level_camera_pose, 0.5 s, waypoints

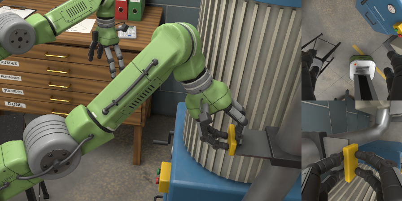R 204 501 619, 55 83 -6, -83 56 9, 12, tips 18 -14 146, 18 13 145, -18 13 145, -18 -14 146. L -122 615 1131, 0 100 0, 62 0 -78, 126, tips 18 74 147, 18 -74 147, -18 -74 147, -18 74 147. Camera 1718, 3 55 83, 100 -6 0
R551625405555583494417556509012t500500500i500500500m500500500r500500500 L470654533500600500562500422126t500500500i500500500m500500500r500500500

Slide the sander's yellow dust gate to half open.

R545625405557582494419558509000t500533480i500461473m500461473r500542471 L469654533500600500562500422126
